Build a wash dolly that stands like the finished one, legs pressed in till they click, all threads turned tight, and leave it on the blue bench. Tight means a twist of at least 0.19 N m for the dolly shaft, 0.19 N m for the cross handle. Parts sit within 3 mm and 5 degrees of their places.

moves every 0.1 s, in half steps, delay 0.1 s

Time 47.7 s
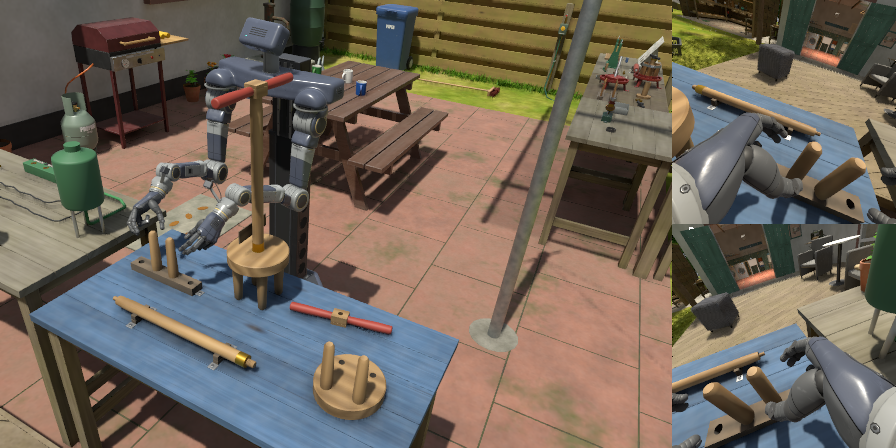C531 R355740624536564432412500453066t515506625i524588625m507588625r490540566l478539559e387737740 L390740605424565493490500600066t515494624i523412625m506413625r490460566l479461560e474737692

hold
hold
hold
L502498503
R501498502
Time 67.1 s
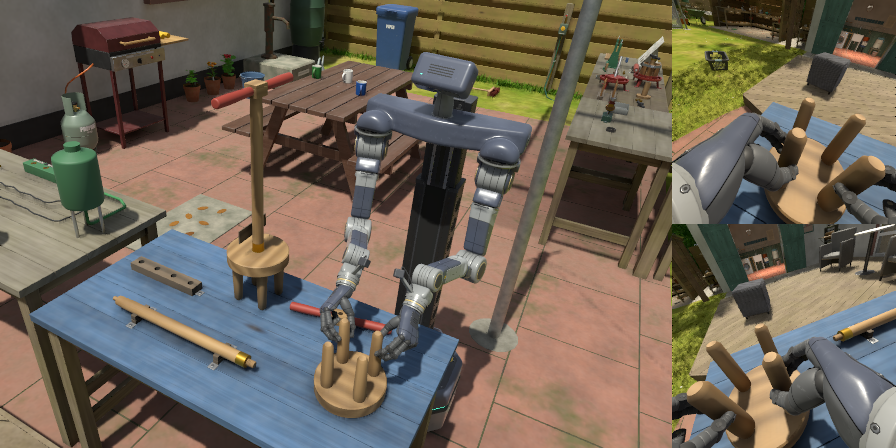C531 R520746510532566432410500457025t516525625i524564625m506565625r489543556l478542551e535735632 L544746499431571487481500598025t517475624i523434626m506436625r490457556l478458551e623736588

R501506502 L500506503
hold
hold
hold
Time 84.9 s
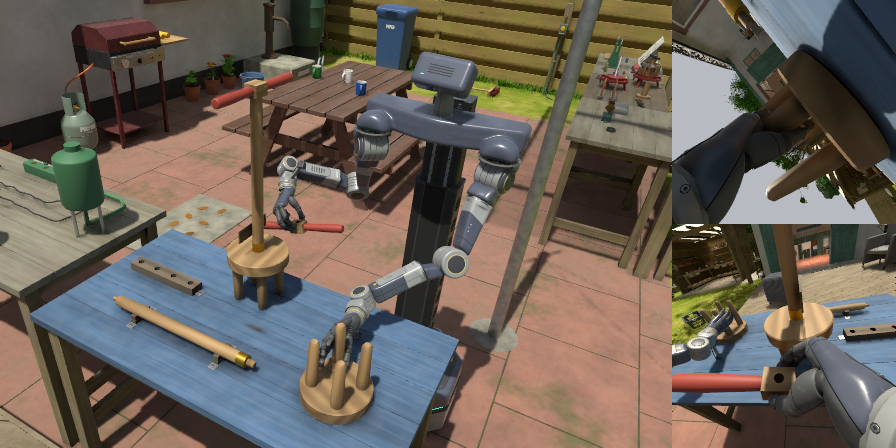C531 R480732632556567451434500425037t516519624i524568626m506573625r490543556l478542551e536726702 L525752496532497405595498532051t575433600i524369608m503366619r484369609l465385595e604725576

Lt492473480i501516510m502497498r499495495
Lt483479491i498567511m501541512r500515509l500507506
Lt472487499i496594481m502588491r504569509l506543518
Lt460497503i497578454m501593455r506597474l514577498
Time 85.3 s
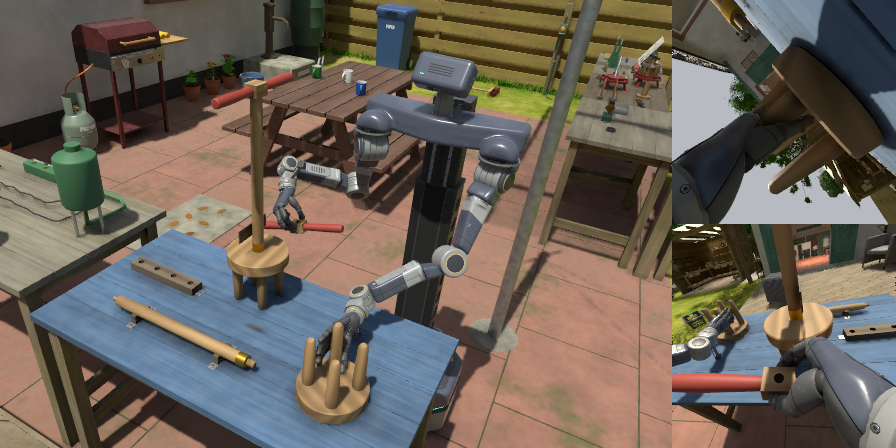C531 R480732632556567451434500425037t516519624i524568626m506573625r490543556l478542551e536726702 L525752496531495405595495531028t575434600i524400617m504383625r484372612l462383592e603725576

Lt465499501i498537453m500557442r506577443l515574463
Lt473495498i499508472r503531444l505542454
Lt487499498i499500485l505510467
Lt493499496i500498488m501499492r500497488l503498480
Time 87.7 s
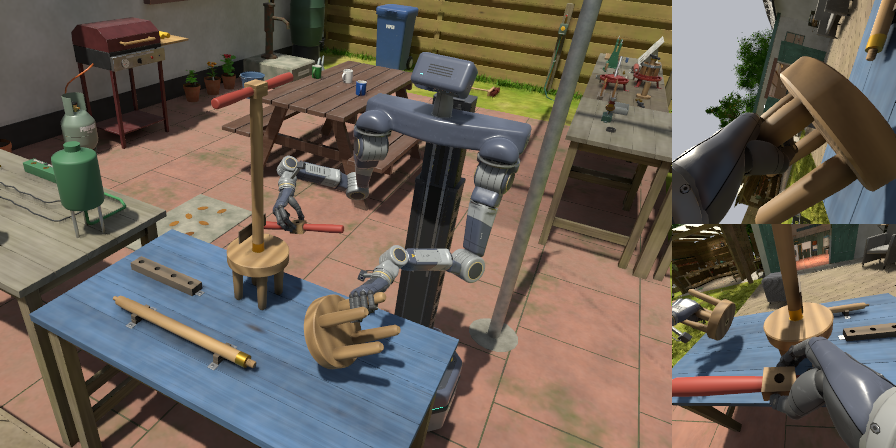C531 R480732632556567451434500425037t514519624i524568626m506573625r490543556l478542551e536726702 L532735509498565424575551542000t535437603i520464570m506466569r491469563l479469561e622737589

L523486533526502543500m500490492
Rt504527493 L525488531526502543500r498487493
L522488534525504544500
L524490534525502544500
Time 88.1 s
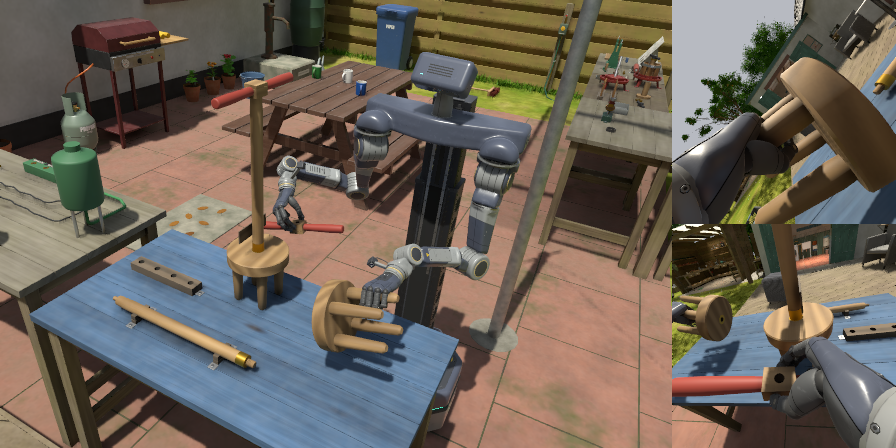C531 R480732632556567451434500425037t514519624i524568626m506573625r490543556l478542551e536726702 L536734517473575440557563553000t535437603i520464570m505465569r491469563l479469561e630740600

L524490534526502543500
L524492534526502543500i501492487
L523494533525502544500
L523496533525502544500l501490484
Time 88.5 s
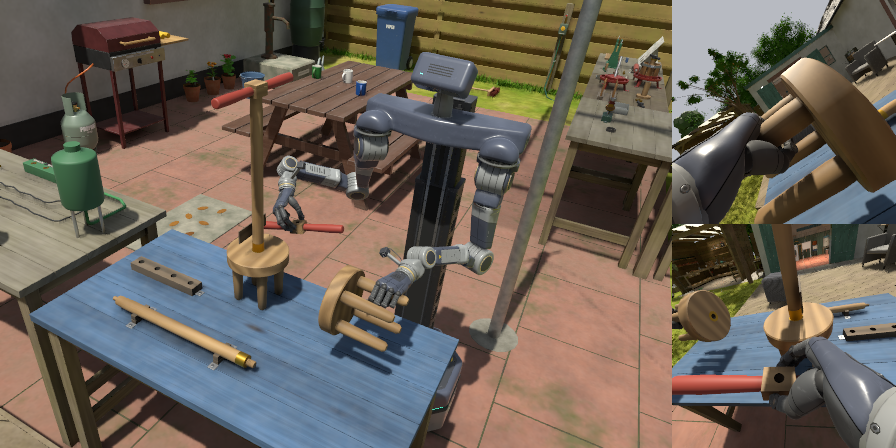C531 R480732632556567451434500425037t515519624i524568626m506573625r490543556l478542551e536726702 L540735524453575453541566563000t535437603i520464570m505465569r491469563l479469561e635740607

L523496533526502543500
L524496534527504545500m500490492r498486493
L522498534525504544500
L522500531525502544500l501490485
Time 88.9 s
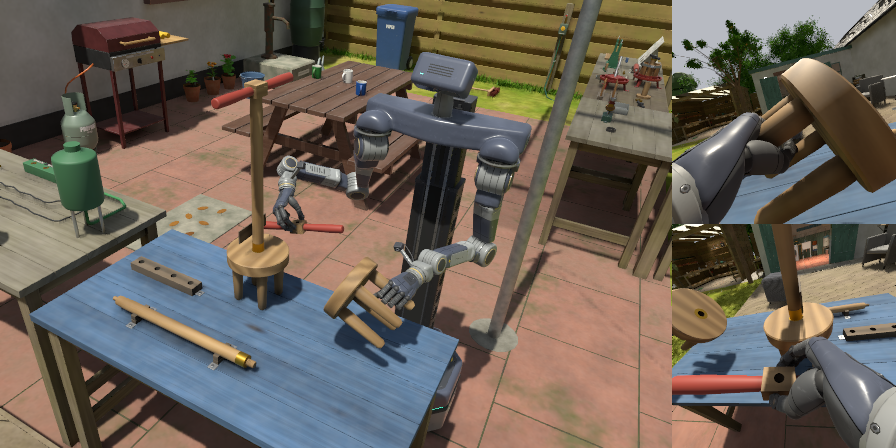C531 R480732632556567451434500425037t515519624i524568626m506573625r490543556l478542551e536726702 L544736532429563470521560577000t535437603i520464570m505465569r491469563l479469560e642739621

L520502532525502544500r499486494
L520506532525500544500
L519508531525500544500
L519510528525500544500
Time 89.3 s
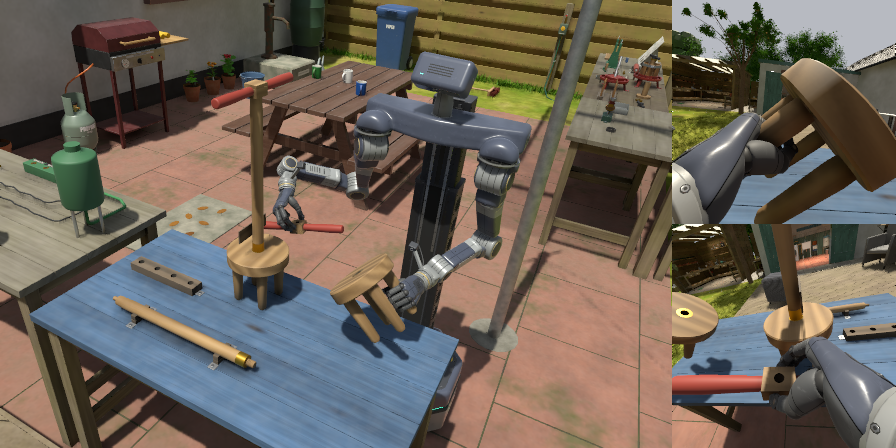C531 R480732632556567451434500425037t515519624i524568626m506573625r490543556l478542551e536726702 L547737539414546479507551586000t535437603i520464570m505465569r491469563l479469561e648737626

L517510525525502544500l500490485
L516514523523502543500
L514520524523502543500r498487493
L512524521524500540500
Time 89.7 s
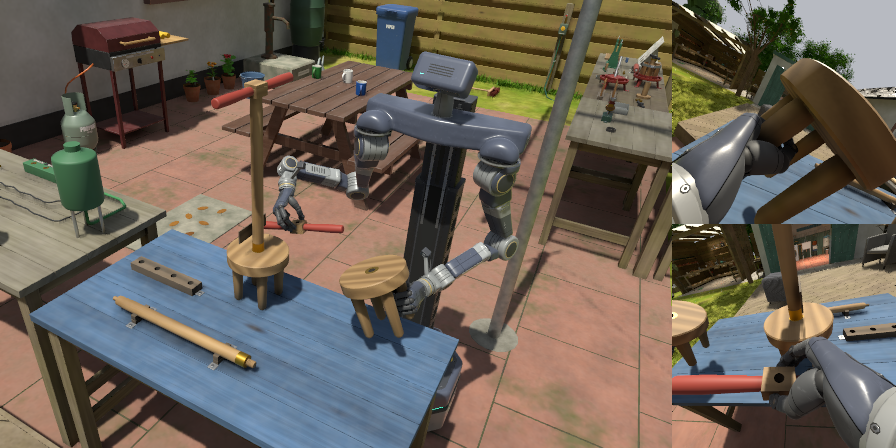C531 R480732632556567451434500425037t515519624i524568626m506573625r490543556l478542551e536726702 L550741544403521487494534594000t535437603i520464571m505465569r491468564l478469561e660735621

L510528515522500538500
L507526512517500535500
L503522508513500526500
L502510503507500515500
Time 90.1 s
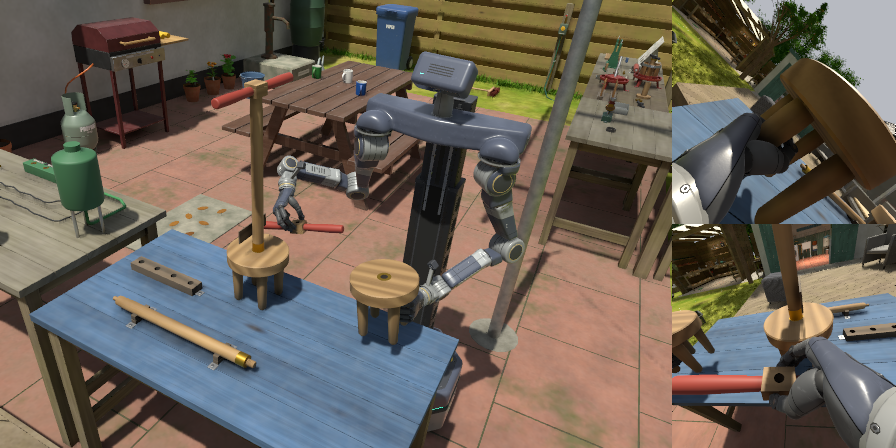C531 R480732632556567451434500425037t515519624i524568626m506573625r490543556l478542551e536726702 L552747548401496488488514598000t535437603i520464571m505465569r491468564l478469561e662734616

L501500502501500507500m501491491
hold
Li502492486
hold
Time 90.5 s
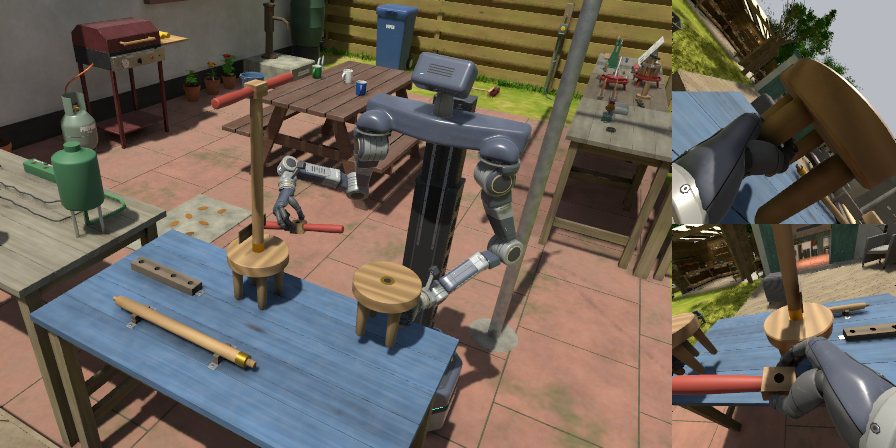C531 R480732632556567451434500425037t515519624i524568626m506573625r490543556l478542551e536726702 L551749548401489488487510599000t535437603i520464571m506465569r491468564l478469561e661735615

L503502500
L504518499
L503528498500500500500l500490486
L502528499m500491491r499487492
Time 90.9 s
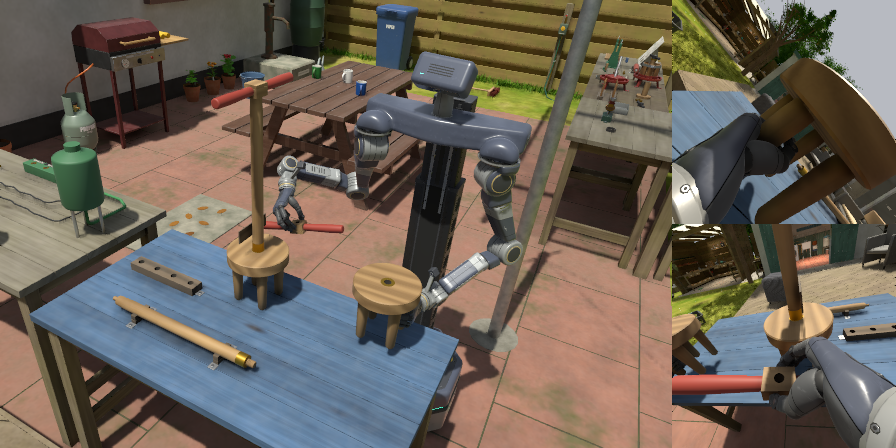C531 R480732632556567451434500425037t515519624i524568626m506573625r490543556l478542551e536726702 L552753548401489488487510599000t536437603i520464571m506465569r491468564l478469561e660736615

L502522499
L503518500
L503512500i501492485
L501512502
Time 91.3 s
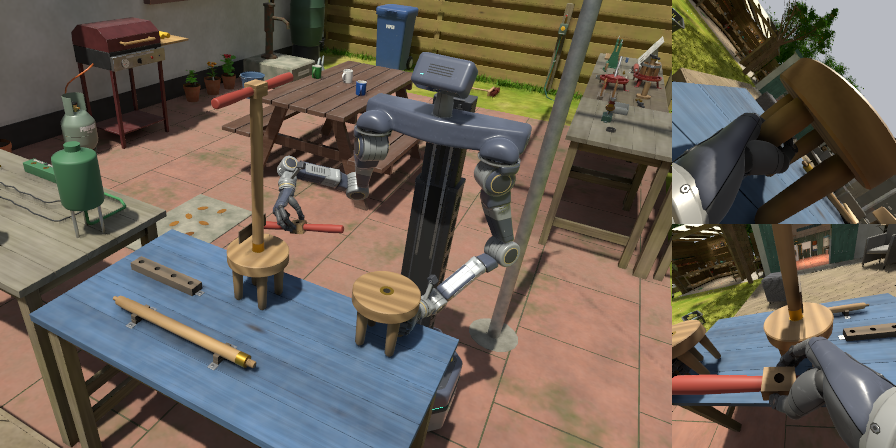C531 R480732632556567451434500425037t515519624i524568626m506573625r490543556l478542551e536726702 L552759547401489488487509599000t536437603i520464571m506465569r491468564l478469561e658736614

L501508502
Lm500491490
hold
hold
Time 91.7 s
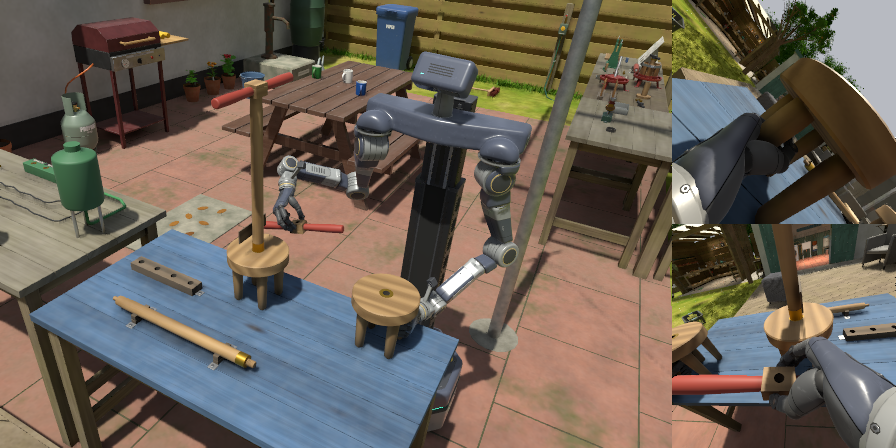C531 R480732632556567451434500425037t515519624i524568626m506573625r490543556l478542551e536726702 L552760547401490488487509599000t536437603i520464571m505465569r491468564l478469561e657737614

Lt487514515i500502506m500499510r500499511l511496506
Lt485532518i501501507m501497512r500498512l511494509
Lt483537517i502497511m500497513r498497513l508495510
Lt487533508i502495512m500495513r497496512l508494509
Lt493525503i501494512m499494512r497495512l507493509
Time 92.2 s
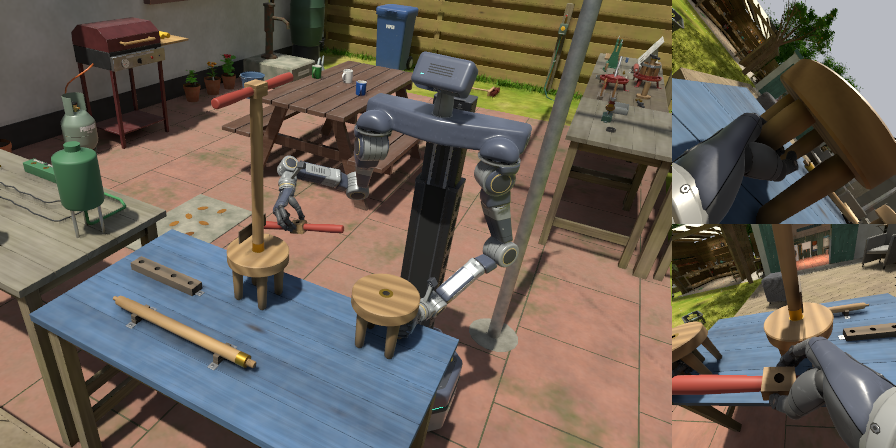C531 R480732632556567451434500425037t515519624i524568626m506573625r490543556l478542551e536726702 L552760547401489488487510599000t520469622i521463580m506463582r491465577l482466573e657737614

Lt496515501i500493511m499493512r499493512l508492509
Lt498508500i500492511m499491512r500492512l507492509
Lt499504500i500490511m500490511r500490511l506491509
Lt502503499i500490510m499489511r499489510l505491509
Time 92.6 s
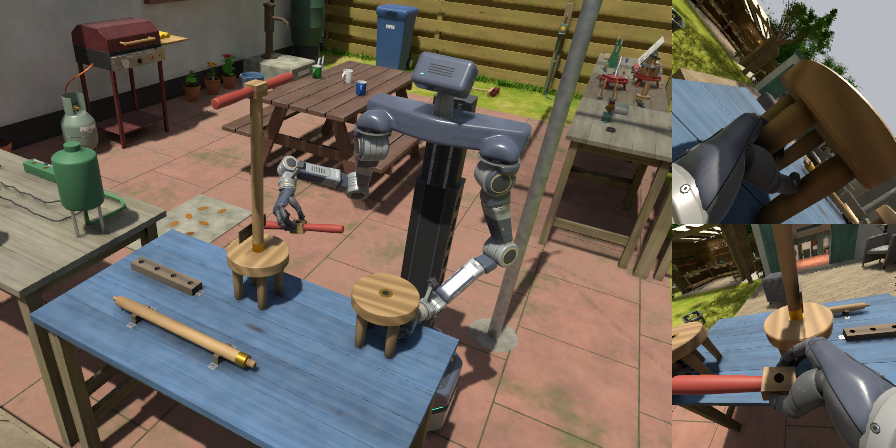C531 R480732632556567451434500425037t515519624i524568626m506573625r490543556l478542551e536726702 L552760547401489488487510599015t515486624i521456593m505455596r490458592l484465581e657737614

Lt508504499i500492508m499488510r498488510l504490509
Lt511504499i500495506m500489509r500489508l503489509
Lt511503500i500497505m500491507r500492507l503489509
Lt511503500i500498505m500494506r500494506l504487508
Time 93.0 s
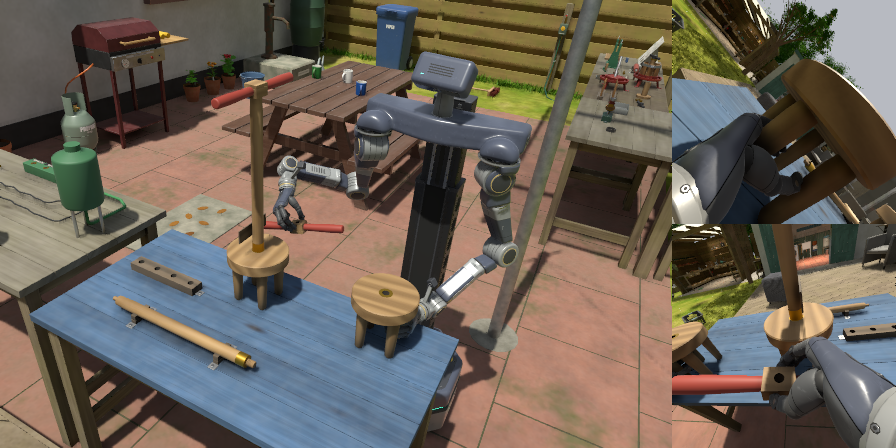C531 R480732632556567451434500425037t515519624i524568626m506573625r490543556l478542551e536726702 L552760547401489488487510599029t522487623i521445604m504441609r488444605l482462590e657737614

Lt507502500i500497505m500495505r500495505l508485505
Lt499502500i500497505m500496505r500496505l506483505
L501498502t495502500i500497505m500496505r500496505l506485503
Lt496502500i500496504m500496505r500496504l506489502
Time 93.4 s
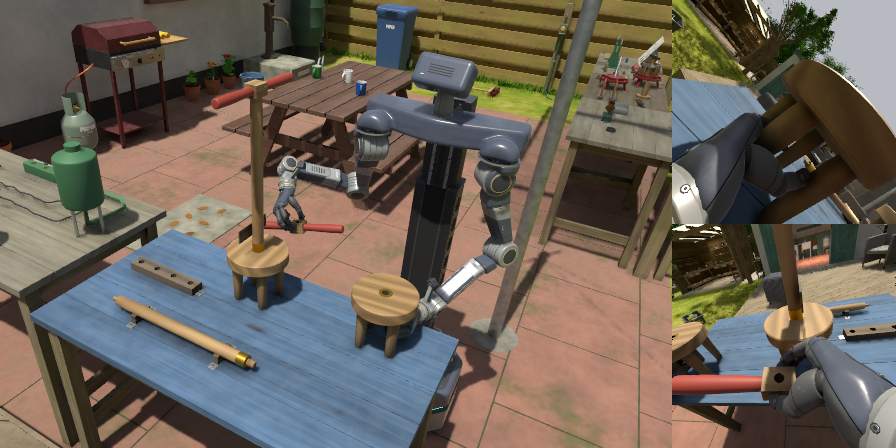C531 R480732632556567451434500425037t515519624i524568626m506573625r490543556l478542551e536726702 L552760547401489488487510599035t530487623i521442611m504434616r488437612l480441603e657737614

Li500496504m500496504r500496504l506492502
L506500501i500496504m500496504r500495504l506493501
L522502503i500496504m500495504r499496504l505493501
L541504503i500496504r499495503l505491501
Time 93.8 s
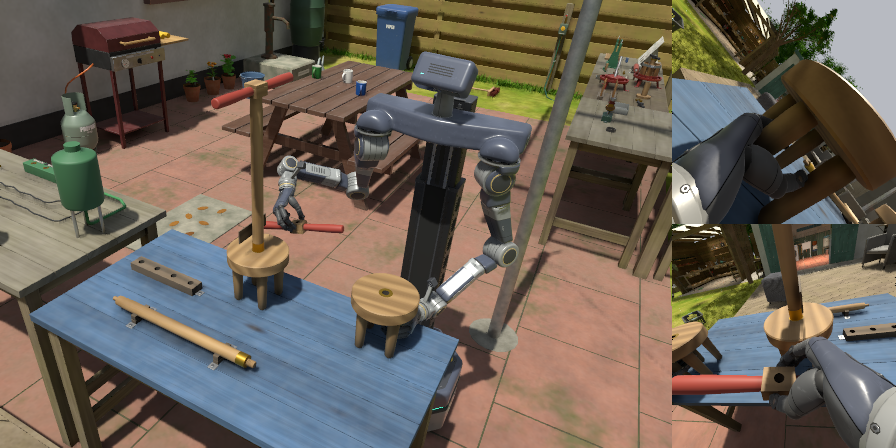C531 R480732632556567451434500425037t515519624i524568626m506573625r490543556l478542551e536726702 L553760548401489488487510599042t527489623i521436617m504428623r488428619l479429608e658736614

L553504506500500500500i500495503m500497502r499495502l504490500e543484497
L559504507i500495503m500498500l504491499
L562504507i500495503m500498500r500499500
L562506507500500500500i500495503
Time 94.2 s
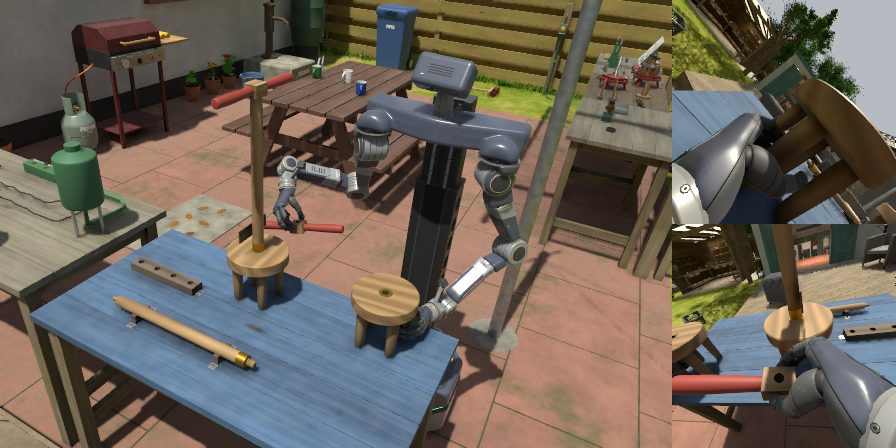C531 R480732632556567451434500425037t515519624i524568626m506573625r490543556l478542551e536726702 L563761549401490488487510599047t526489623i521431621m504424626r488422622l478422609e666733614

L559500504501500494500i500495503
L557488501504498486500i500495502
L558460493510492474500
Rt502526493i498484495 L559434487514488463500
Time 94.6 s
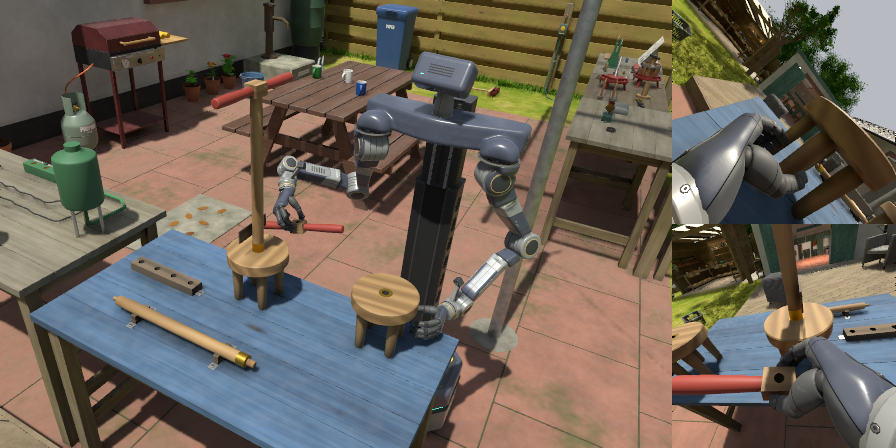C531 R480732632556567451434500425037t515519624i524568626m506573625r490543556l478542551e536726702 L577760549401498486486508599051t526490623i521424625m504423625r488421622l477419609e680724619

L553422486516488459500
L545420490516488459500
L535430493516488462500
L529440495513486464500e405508605
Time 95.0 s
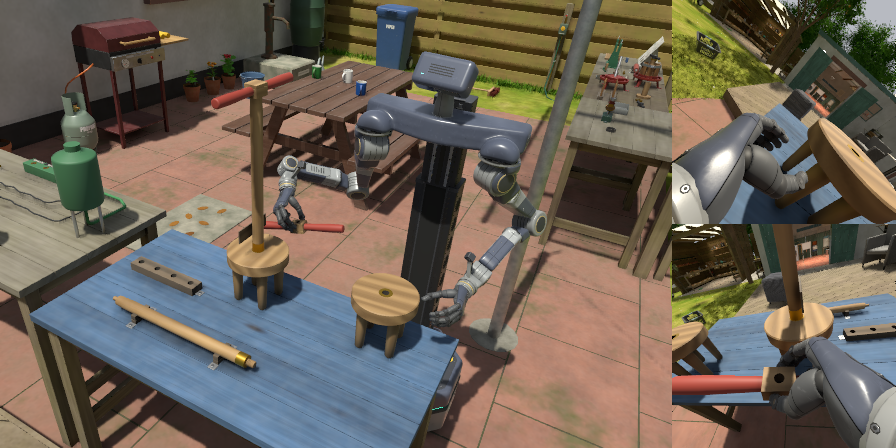C531 R480732632556567451434500425037t515519624i524568626m506573625r490543556l478542551e536726702 L588747546406527479479502598052t526489623i521423625m504423625r488421622l477419609e682716637

L528450496512486463500e399514575
L529460498513484462500e403518548
L526468500511484469500
L522476498507488477500
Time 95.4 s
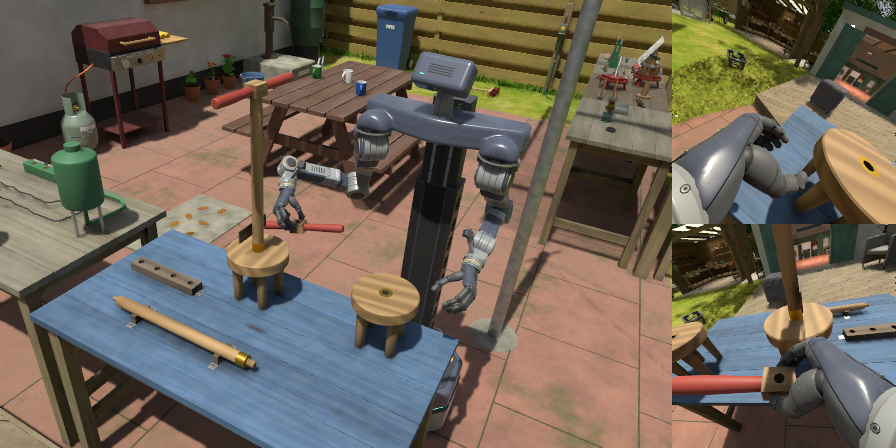C531 R480732632556567451434500425037t515519624i524568626m506573625r490543556l478542551e536726702 L595736546422557472466500594052t526489623i521423625m504423625r488421622l477419609e656720656

L516484498506494485500
hold
hold
L501500502500500500500
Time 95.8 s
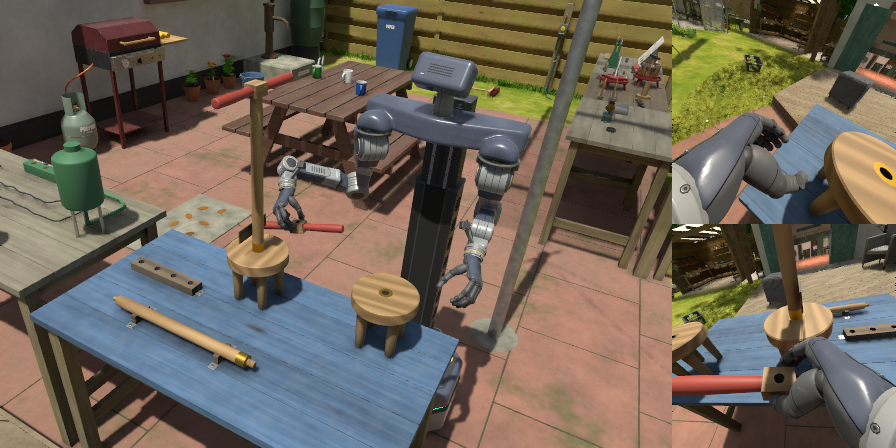C531 R480732632556567451434500425037t515519624i524568626m506573625r490543556l478542551e536726702 L598733545429564471462500593052t526489623i521423625m504423625r488421622l477419609e653722655

L501500502
hold
B498497499
L502500499 B491489497
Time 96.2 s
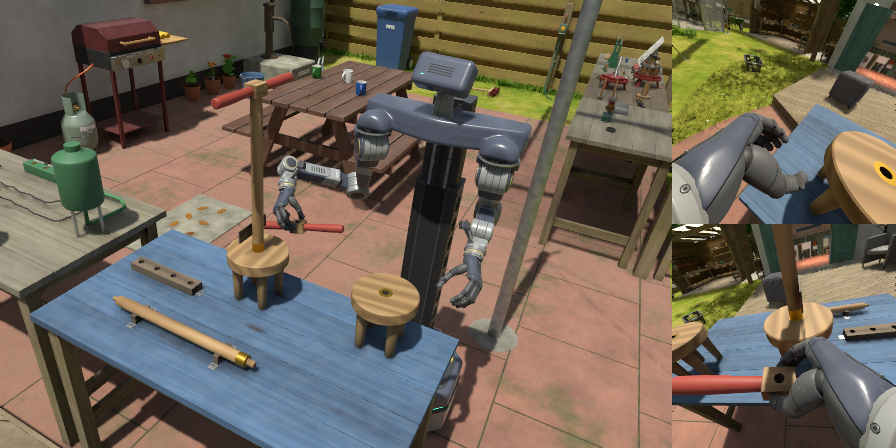C531 R480732632556567451434500425037t515519624i524568626m506573625r490543556l478542551e536726702 L598733546429565471462500593052t526489623i521423625m504423625r488421622l477419609e653722655

B483477495
B475467493
B469459490
B465455489
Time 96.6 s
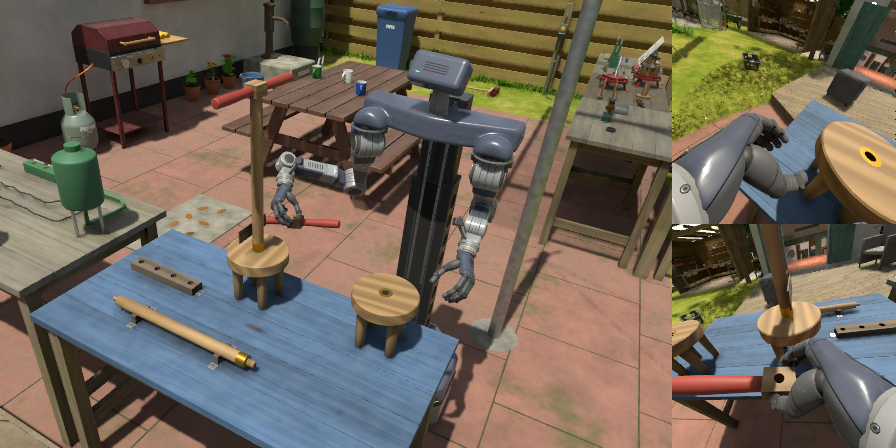C531 R476732643555567450433500426037t515519624i524568626m506573625r490543556l478542551e532726713 L592733555429564473464500593052t526489623i521423625m504423625r488421622l477419609e649722664

B465455490
B469460491
B474467492
B481476494
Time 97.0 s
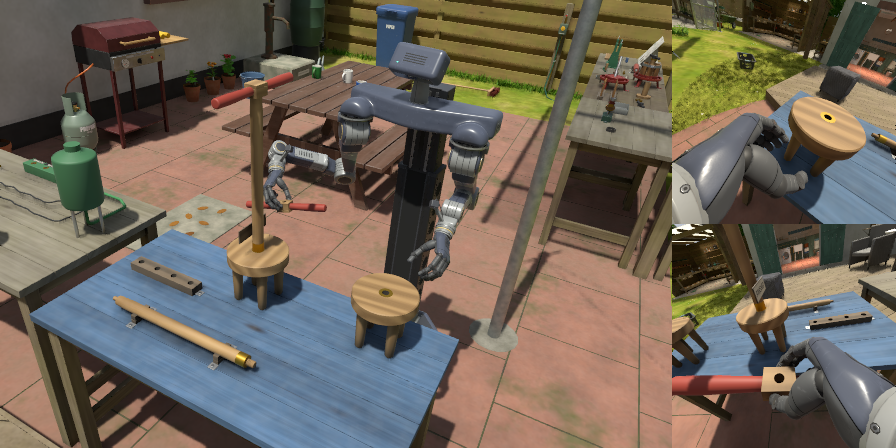C531 R465732671553567448430500428037t515519624i524568626m506573625r490543556l478542551e524726738 L578733579428565474467500594052t526489623i521423625m504423625r488421622l477419609e639722685

B490487497
B498495499
B502494498
Rt504526494 B503486497
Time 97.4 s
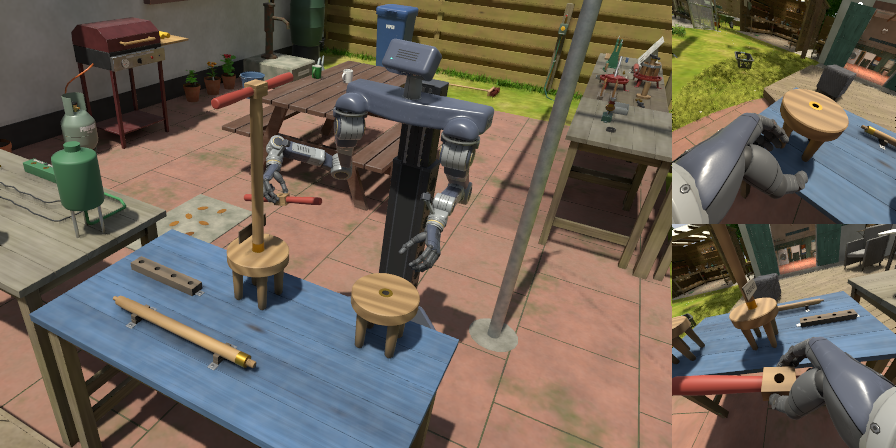C531 R461732680552567447429500429037t515519624i524568626m506573625r490543556l478542551e521726747 L574733587428564475468500595052t526489623i521423625m504423625r488421622l477419609e634722693

B503476496
B504468494
B504462493
B505456492
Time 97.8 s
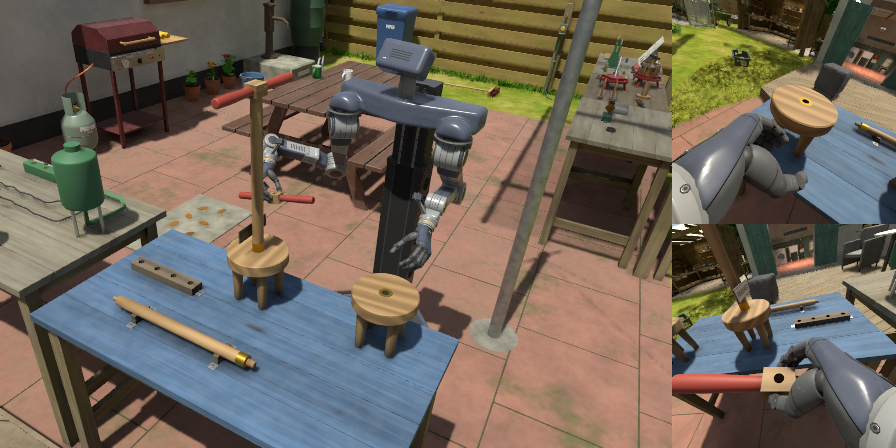C531 R451732687552567447428500430037t516518624i524568626m506573625r490543556l478542551e509726753 L561733591427564477469500595052t526489623i521423625m504423625r488421622l477419609e622722697

B506450491
B507446490
Rt502527493 B507442489
B508439488
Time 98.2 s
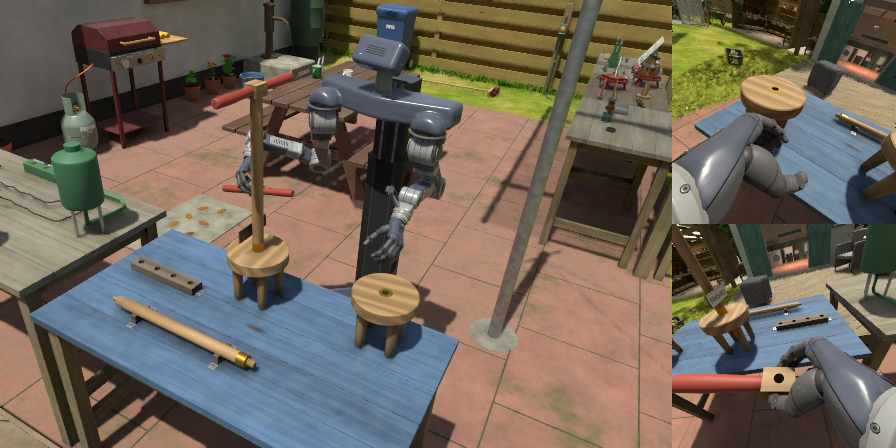C531 R433732698550567445427500432037t516518624i524568626m506573625r490543556l478542551e495726762 L541733600427564478472500596052t526489623i521423625m504423625r488421622l477419609e607722703

B508437488
B508436488
B507436488
B507436488
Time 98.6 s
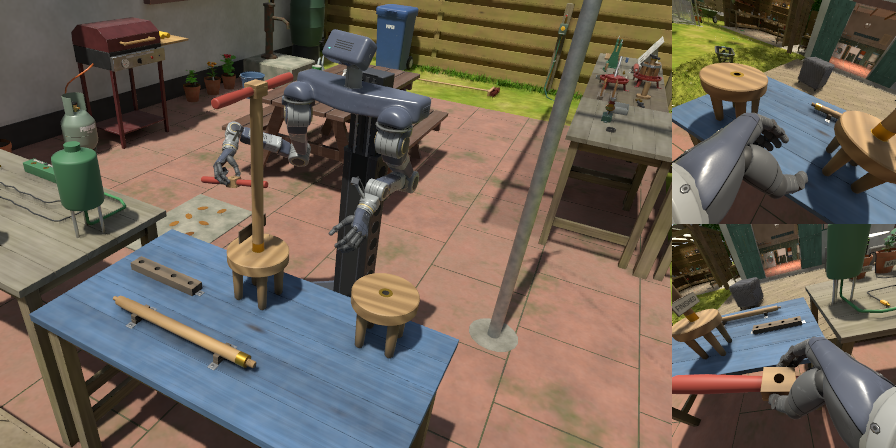C531 R407732715548567444424500435037t515518624i524568625m506573625r490543556l478542551e472726776 L512733613426565481475500597052t526489623i521423625m504423625r488421622l477419609e581722714

B508438489
B508441489
B507445489
B506449490
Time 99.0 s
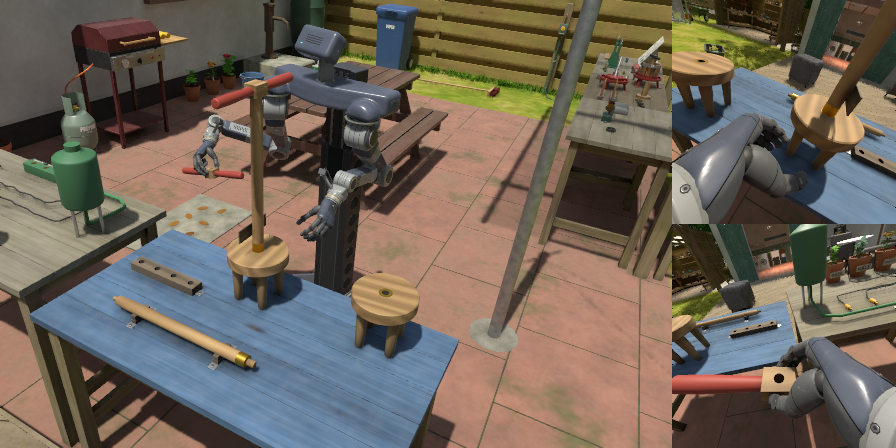C531 R382732733546567442422500438037t515518624i524568625m506573625r490543556l478542551e449726792 L483733627425565484479500598052t526489623i521423625m504423625r488421622l477419609e557722725

B506455492
B505461493
B504467494
B503474495
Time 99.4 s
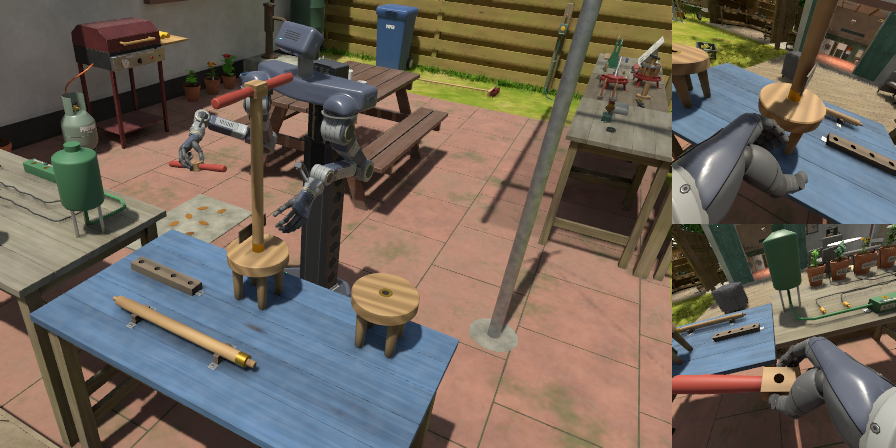C531 R364732747545567441420500440037t515518624i524568625m506573625r490543556l478542551e433726804 L462733638425565486481500598052t526489623i521423625m504423625r488421622l477419609e539722734

B502482497
B501490498
B502496499
B509494497
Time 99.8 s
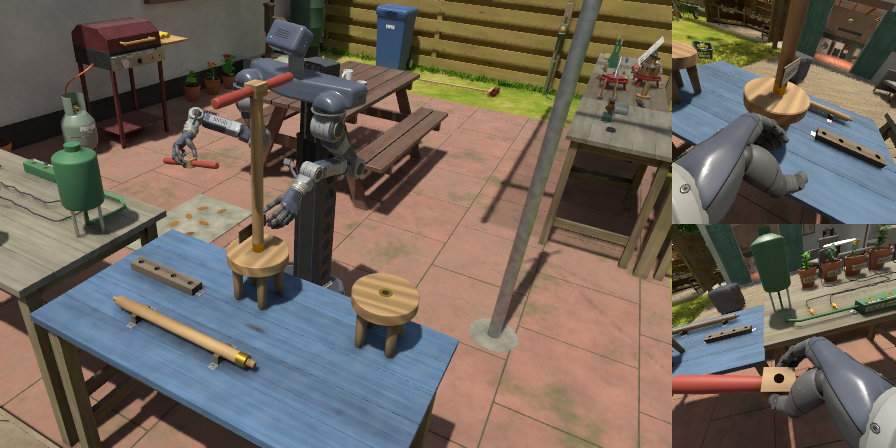C531 R357732753544567440420500441037t515518624i524568625m506573625r490543556l478542551e427726809 L454733643425565486482500598052t526489623i521423625m504423625r488421622l477419609e531722739

B520487494
B532478490
B540471488
B546467486
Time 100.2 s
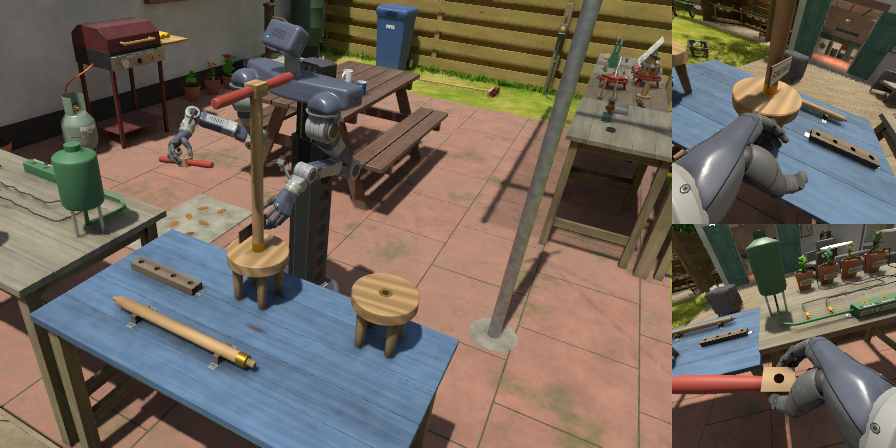C531 R350731752542567439418499442037t515518624i524568625m506573625r490543556l478542551e418726807 L445733641424564488484500599052t526489623i521423625m504423625r488421622l477419609e522722735

B548466485
B547467485
B543469487
B537474489
